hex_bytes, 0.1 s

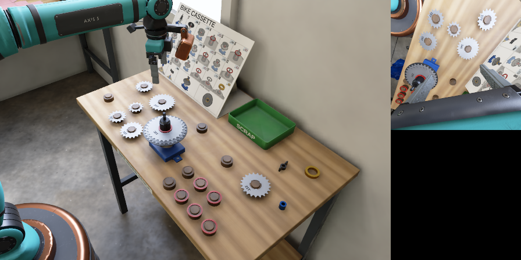R -115 587 912, 0 100 -1, 14 1 99, 110. Base. Camera 789, 0 69 73, 100 0 0

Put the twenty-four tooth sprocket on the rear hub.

82286E911800800800011800800800
